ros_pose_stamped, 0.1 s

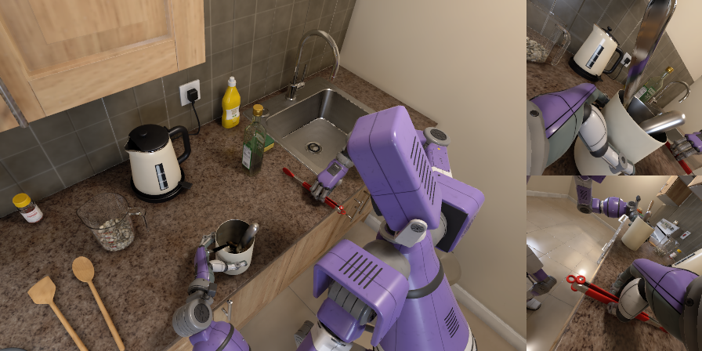R 363 -104 28, 0 7 -100, 5 100 7, 8, tips 14 36 122, 22 58 124, 4 60 124, -13 64 121. L 400 289 80, 0 -96 -29, -100 0 0, 96, tips 15 18 119, 21 -97 127, 4 -99 126, -13 -97 121. Camera 76 569 894, 43 -50 -76, -67 -74 10
right_pose: {position: {x: 0.3628, y: -0.1039, z: 0.0281}, orientation: {x: -0.025, y: -0.999, z: -0.036, w: 0.002}}
right_gripper: {position: 0.0082}
right_thumb: {thumb_x: 0.0142, thumb_y: 0.0356, thumb_z: 0.1220}
right_index: {index_x: 0.0220, index_y: 0.0575, index_z: 0.1240}
right_middle: {middle_x: 0.0044, middle_y: 0.0601, middle_z: 0.1241}
right_ring: {ring_x: -0.0126, ring_y: 0.0638, ring_z: 0.1206}
left_pose: {position: {x: 0.4002, y: 0.2890, z: 0.0801}, orientation: {x: 0.569, y: -0.568, z: 0.421, w: 0.418}}
left_gripper: {position: 0.0960}
left_thumb: {thumb_x: 0.0155, thumb_y: 0.0180, thumb_z: 0.1186}
left_index: {index_x: 0.0211, index_y: -0.0971, index_z: 0.1267}
left_middle: {middle_x: 0.0038, middle_y: -0.0995, middle_z: 0.1259}
left_ring: {ring_x: -0.0125, ring_y: -0.0973, ring_z: 0.1211}

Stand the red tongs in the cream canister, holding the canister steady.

right_pose: {position: {x: 0.3641, y: -0.0945, z: 0.0571}, orientation: {x: -0.039, y: -0.998, z: -0.047, w: 0.018}}
right_gripper: {position: 0.0000}
right_thumb: {thumb_x: 0.0192, thumb_y: 0.0546, thumb_z: 0.1150}
right_index: {index_x: 0.0200, index_y: 0.0445, index_z: 0.1190}
right_middle: {middle_x: 0.0047, middle_y: 0.0532, middle_z: 0.1207}
right_ring: {ring_x: -0.0116, ring_y: 0.0619, ring_z: 0.1204}
left_pose: {position: {x: 0.4002, y: 0.2889, z: 0.0801}, orientation: {x: 0.569, y: -0.569, z: 0.421, w: 0.419}}
left_thumb: {thumb_x: 0.0157, thumb_y: 0.0167, thumb_z: 0.1198}
left_index: {index_x: 0.0210, index_y: -0.0932, index_z: 0.1275}
left_middle: {middle_x: 0.0038, middle_y: -0.0993, middle_z: 0.1259}
left_ring: {ring_x: -0.0126, ring_y: -0.0971, ring_z: 0.1212}
